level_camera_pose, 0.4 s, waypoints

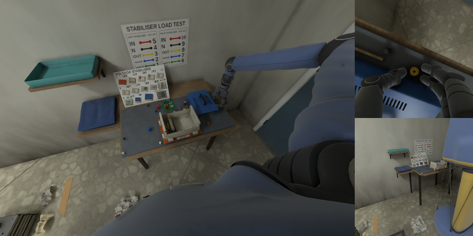R 351 755 732, 0 100 0, 60 0 -80, 34, tips 0 -29 177, 15 27 178, -15 27 178. Base. Head -17 53. Camera 1583, 0 80 60, 100 0 0
R588689433500600500560500420034t500500500i500500500m500500500 B500500500 E500500

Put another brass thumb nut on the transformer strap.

R588692433500600500560500420034
